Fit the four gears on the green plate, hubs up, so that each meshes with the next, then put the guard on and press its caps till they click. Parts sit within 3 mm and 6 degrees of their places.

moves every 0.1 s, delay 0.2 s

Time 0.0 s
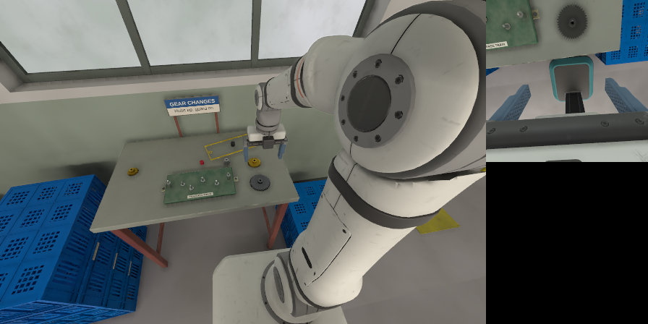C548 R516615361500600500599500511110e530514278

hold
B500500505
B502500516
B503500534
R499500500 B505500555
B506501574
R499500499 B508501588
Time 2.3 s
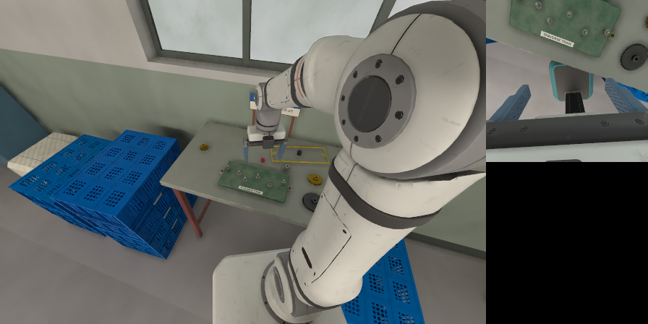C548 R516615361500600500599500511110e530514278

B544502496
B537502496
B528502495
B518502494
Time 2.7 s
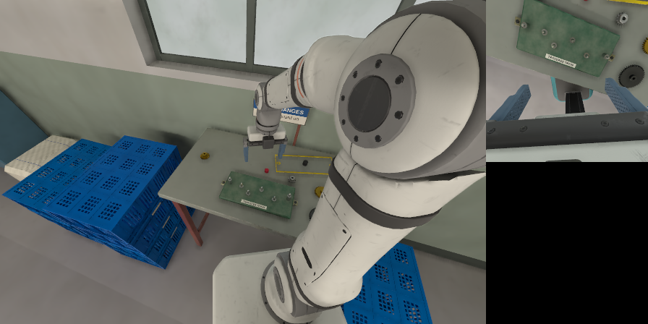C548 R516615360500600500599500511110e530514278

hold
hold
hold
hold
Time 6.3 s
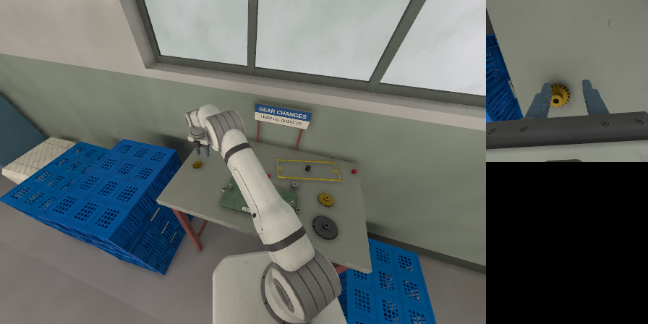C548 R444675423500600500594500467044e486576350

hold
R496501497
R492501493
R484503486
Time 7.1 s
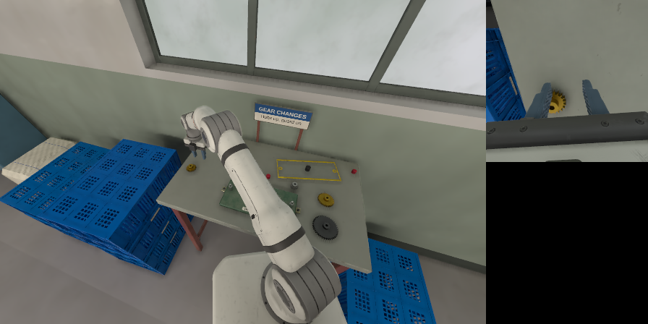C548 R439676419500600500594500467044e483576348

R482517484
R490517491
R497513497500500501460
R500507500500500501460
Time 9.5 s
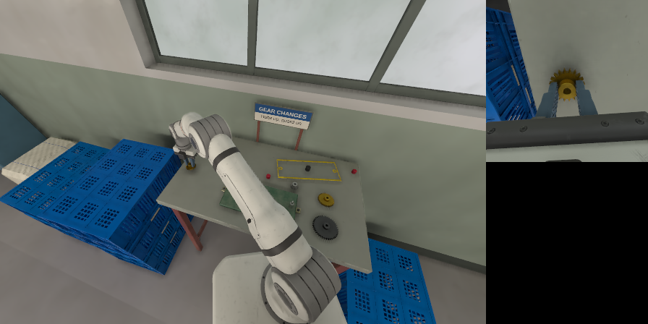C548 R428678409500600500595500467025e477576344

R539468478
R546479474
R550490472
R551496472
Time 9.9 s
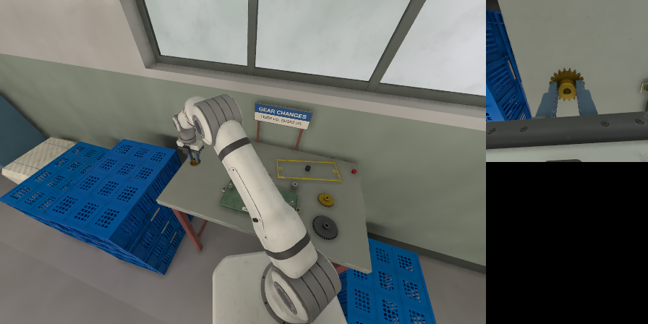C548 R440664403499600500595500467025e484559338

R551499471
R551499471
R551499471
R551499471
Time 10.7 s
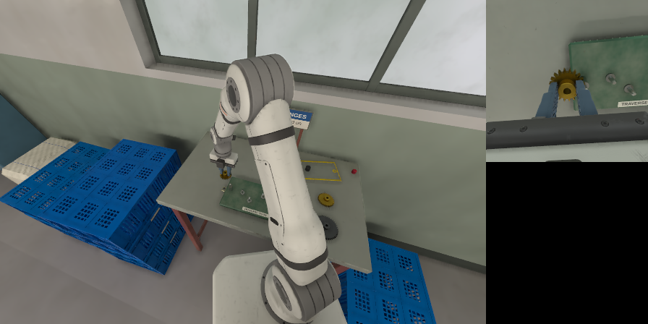C548 R481663380499600500594501467025e505535325

R550499472
R550499472
R550499471
R551499471
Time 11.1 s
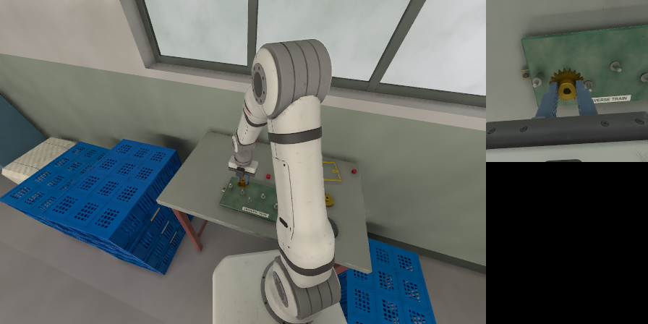C548 R501663369499600500594501467025e516528319

R551501471
R550503472
R545507475
R539511479
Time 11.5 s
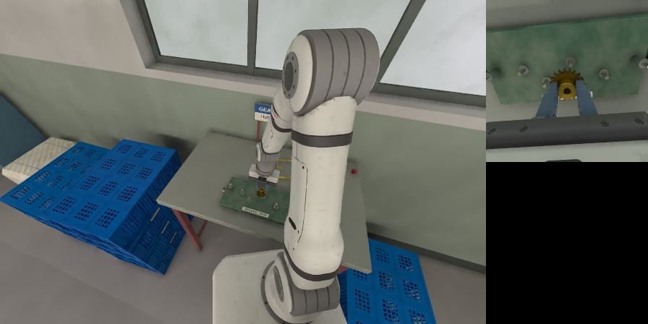C548 R521663357499600500594501467025e526524312

R526514486
R514514493
R505509498
hold
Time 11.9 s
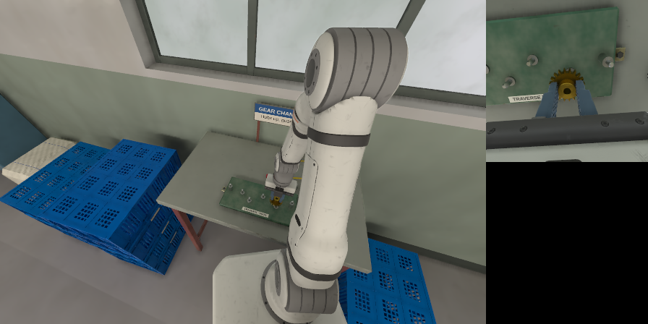C548 R535668350500600500594500467025e533523312

hold
hold
hold
hold
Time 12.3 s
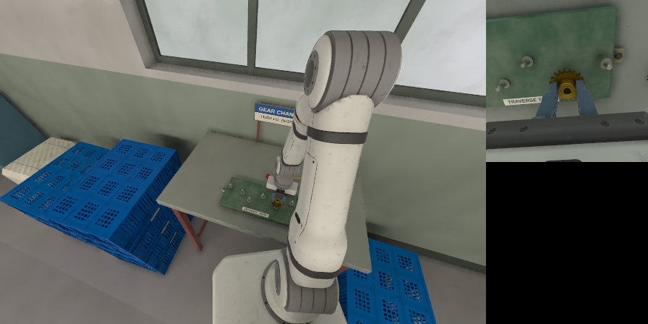C548 R536670349500600500594500467025e534525315

R500500500
R500502500
R500504500
R501505500
R501505500
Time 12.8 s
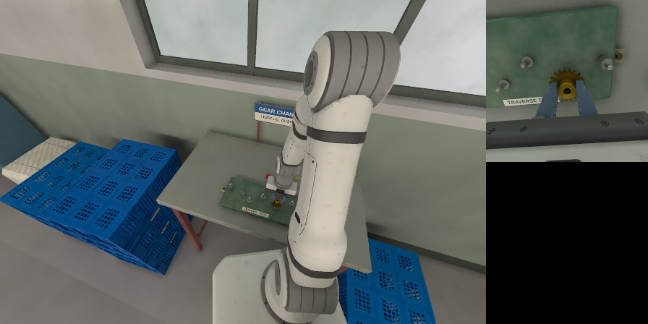C548 R536671350500600500594500467025e534525315

R501505501
R500505501
R500505500
R500505499
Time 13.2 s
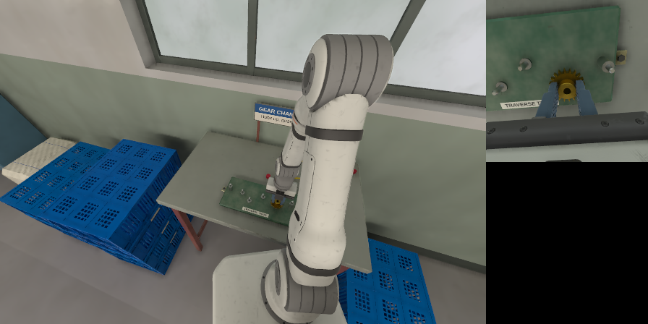C548 R536673350500600500594500467025e534526318

R500505500
R500505500
R500505500
R500505500
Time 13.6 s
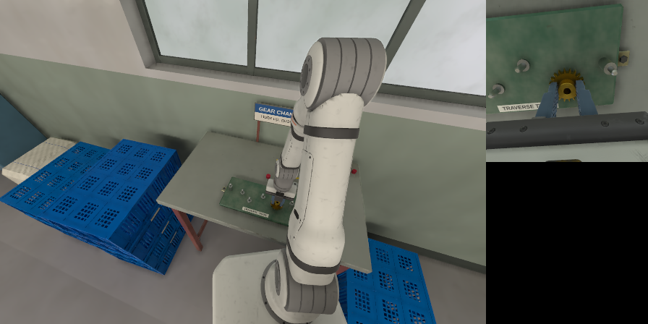C548 R536675350500600500594500467025e535528320

R500505500
R500505500
R500505500
R500504500
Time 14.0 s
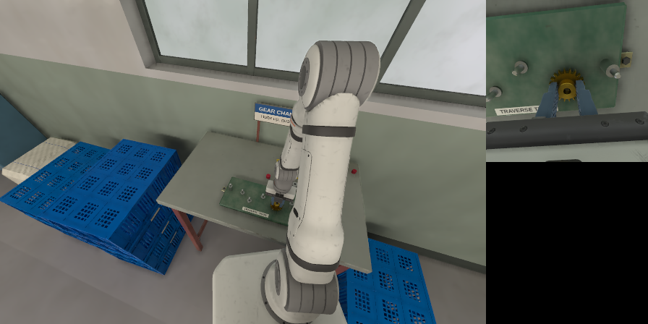C548 R536678350500600500594500467025e535529323

R500502500
hold
hold
hold
R500499500500500500510
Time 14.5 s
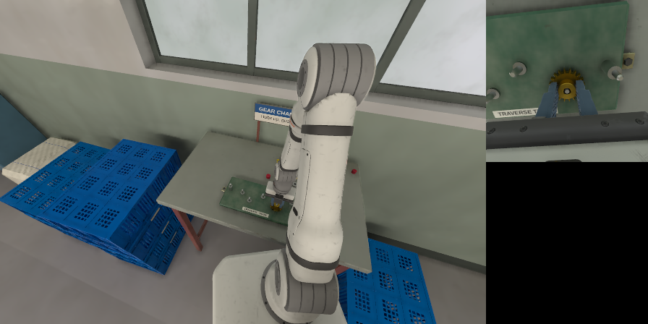C548 R536679350500600500594500467025e535530324

R500499500500500500509
hold
hold
hold
hold
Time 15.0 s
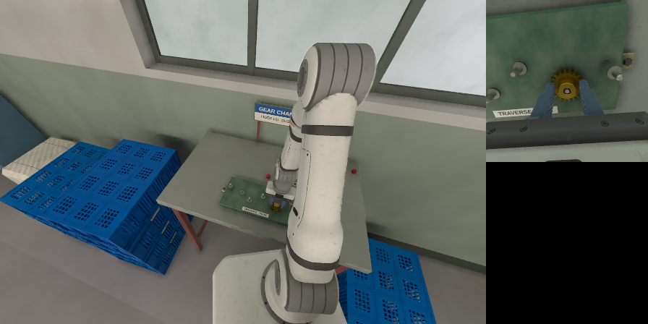C548 R536679350500600500594500467034e535530324

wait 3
R500492500
R501485500500500500510
R505476498
R512473494
R526475488
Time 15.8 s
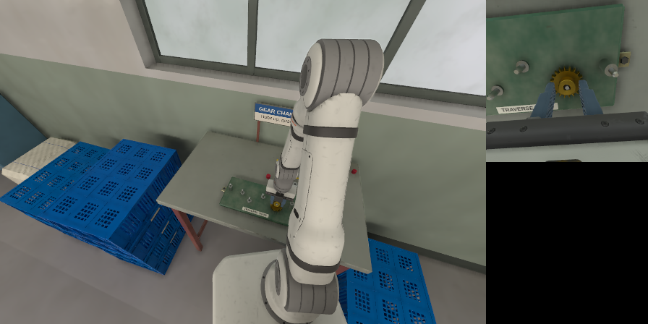C548 R536675350500600500594500467034e535528321

R539480482
R548488479
R551494478
R552499477
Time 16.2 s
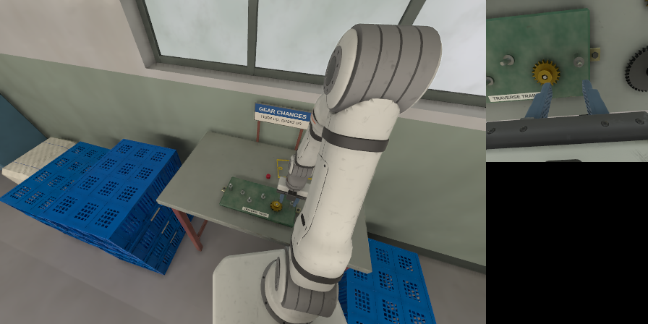C548 R548666345500600500594500467044e539522309

R552501478
R552504477
R550509478
R543517481
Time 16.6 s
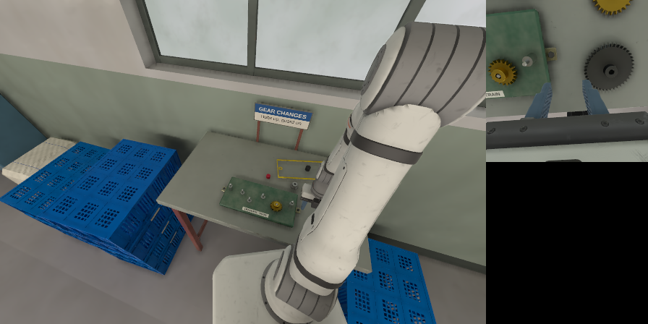C548 R568665335499600500594501467044e549521302

R534524486
R521524492
R510518497
R503509499
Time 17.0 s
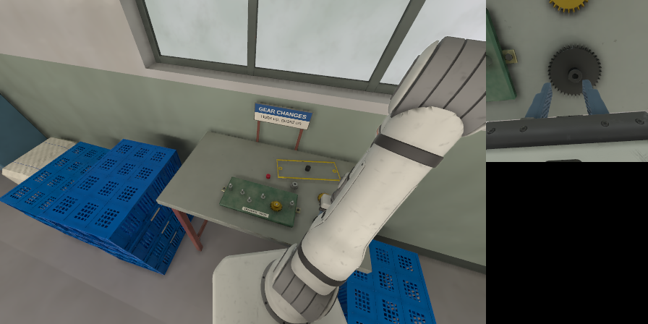C548 R584672328499600500594500467044e562525304

hold
R500501500
hold
hold
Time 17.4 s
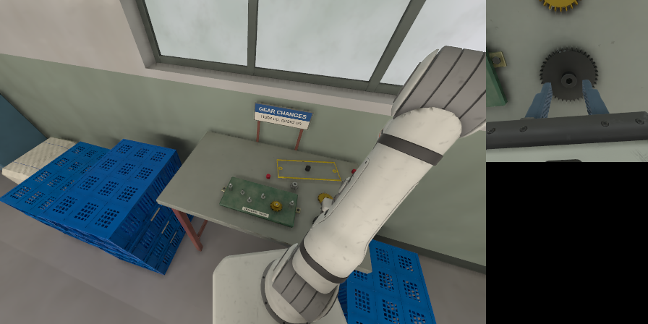C548 R586676328500600500594500467044e567528307

hold
R501503499
R501507499
R502513499
R502517499
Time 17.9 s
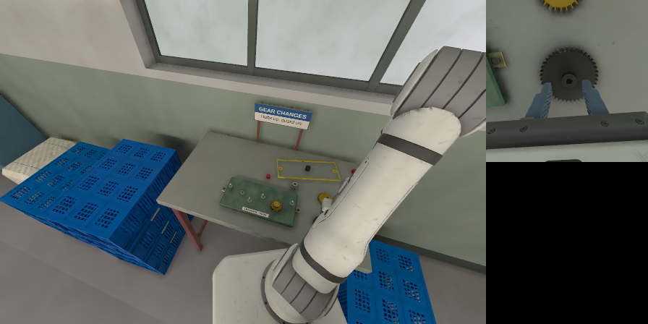C548 R586676328500600500594500467044e567528307

R501516499
R500511499500499500460
R500505499500500500460
R500502500500500500460
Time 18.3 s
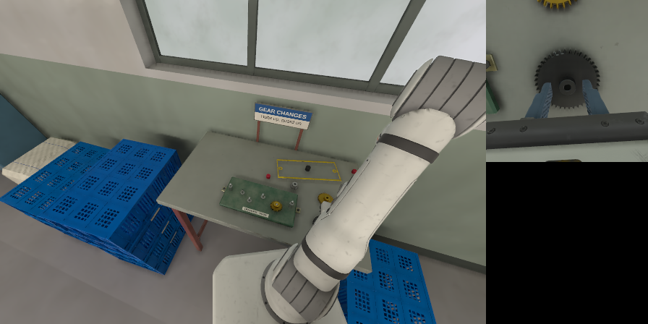C548 R586682327500600500594500467044e572533312

R500501500500500500460
hold
hold
hold
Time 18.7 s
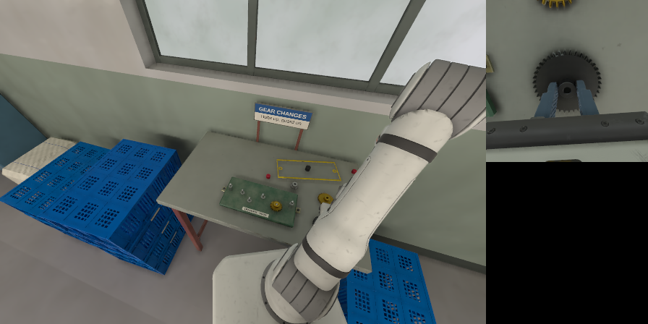C548 R586684327500600500595500468026e573534313

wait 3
R500501500
hold
hold
R500496501
R500490501
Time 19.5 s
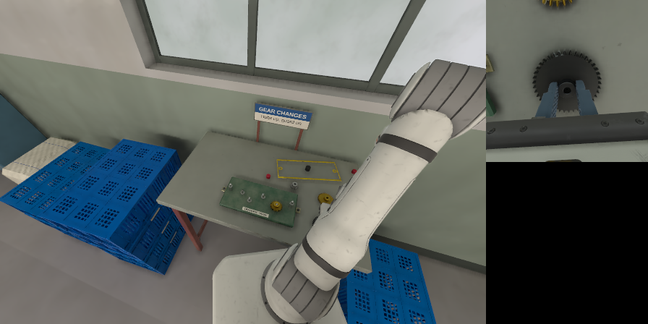C548 R586684327500600500595500468026e573534313

R499478501
R495468502
R486458507
R475457513500499500500
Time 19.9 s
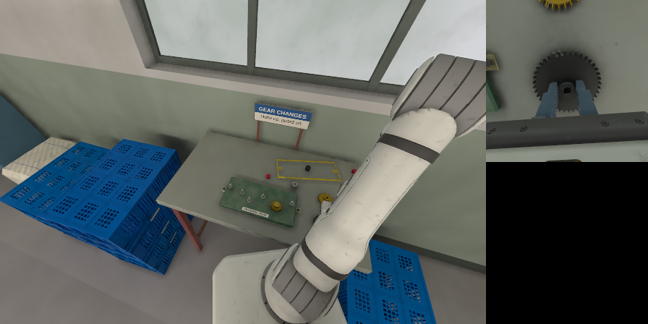C548 R586679327500600499595500468026e570531310

R464465520
R457478524500499500500
R453489527500499500500
R451495527
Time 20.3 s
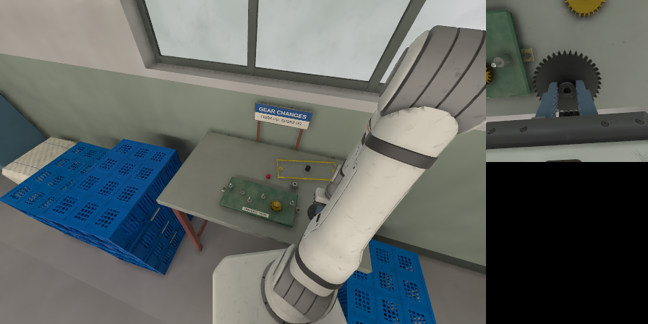C548 R575664334500600499595500468026e555522301

R450497527501499500500
R450498527501498501500
R450498528
R450499528
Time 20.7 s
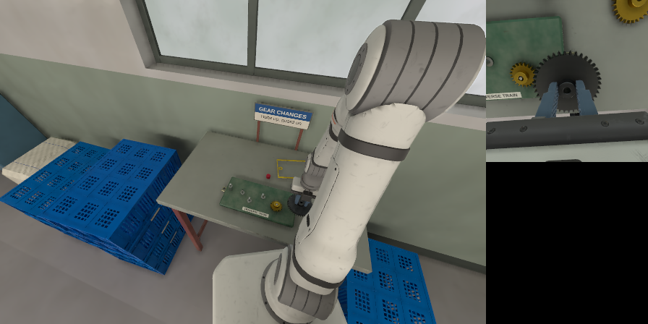C548 R555663344501600500595499470026e544521303

R450501528500499500500
R451503527
R456509525
R464514521
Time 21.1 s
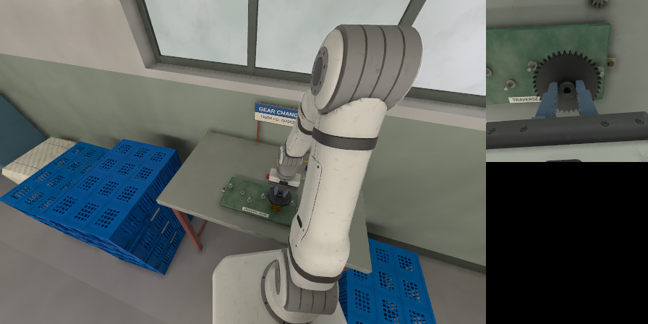C548 R535663355500600500596500472026e535522309

R477516513
R488513507
R496507502
hold
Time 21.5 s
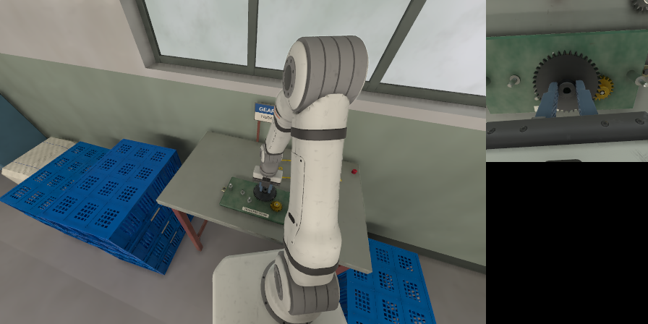C548 R523669362500600500596500472026e527527318

R500499500
hold
hold
R500499500500499500500
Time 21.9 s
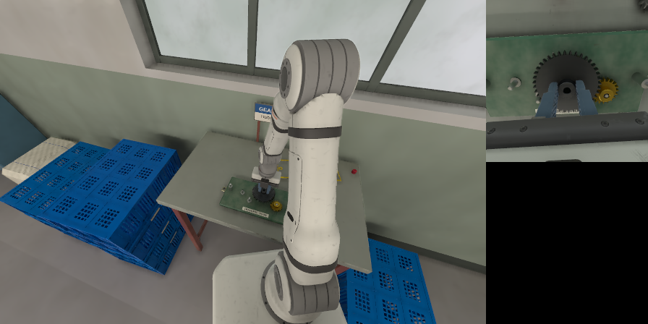C548 R522671363500600500596500472026e527529321

R500501500500498500500
R500502499
R500503499
R500503499
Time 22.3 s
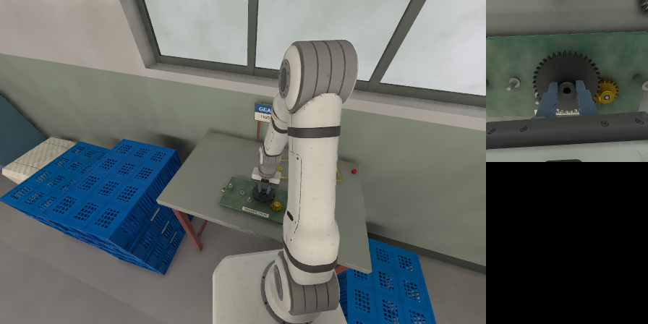C548 R522672363500600500596500473026e526529322

R500503500
R500503500
R500504500
R500503500
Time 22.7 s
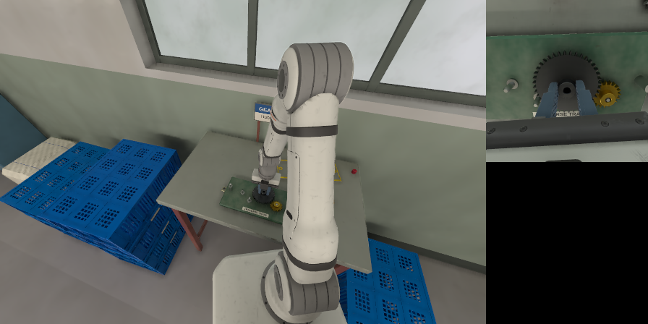C548 R522674362500600499596500473026e526530324

R500503500
R500503500
R500503500
R500503500
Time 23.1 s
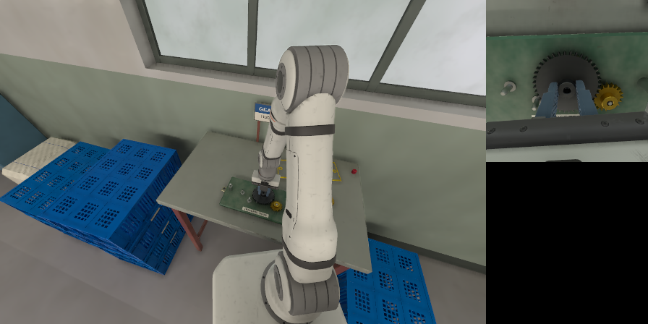C548 R522676363500600500596500473026e526532326

R500503500
R500502500
R500500500
hold
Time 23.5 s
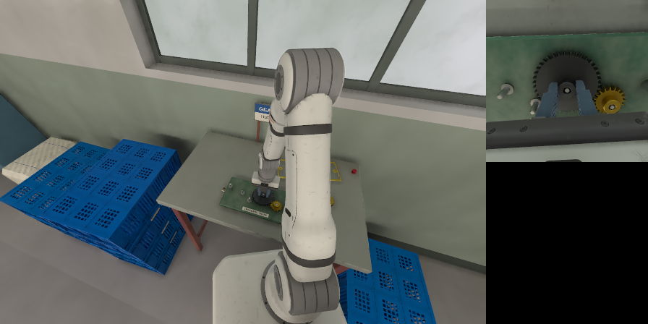C548 R522679362500600500596500473026e526533328

hold
R500498500
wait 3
R500500500500500500510
R500500500500500500509
hold
hold
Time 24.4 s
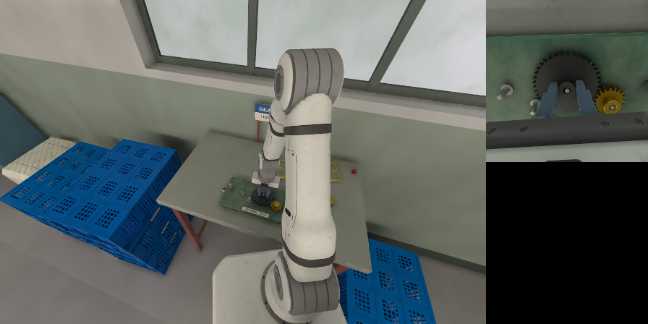C548 R522679363500600500596500473028e526533328

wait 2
R500493500
R502487500500500500509
R509483503
R519485508
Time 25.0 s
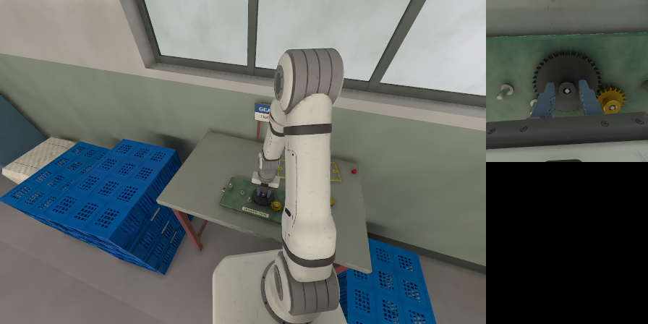C548 R522678363500600500596500473035e526533327

R531489514500501500500
R540493518500502500500
R546496520500503500500
R548499521
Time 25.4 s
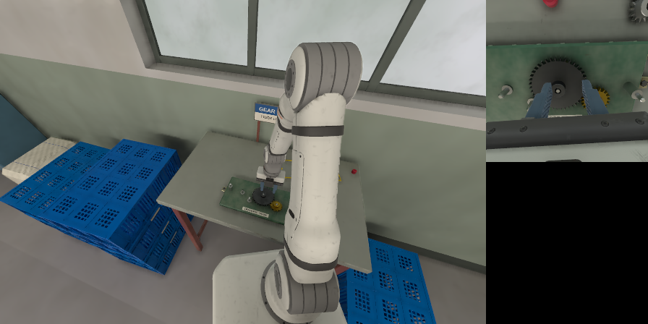C548 R529672366500600500596500473044e530530324

R548501521500502499500
R546503520500502499500
R541506518500502499500
R534509515500502500500
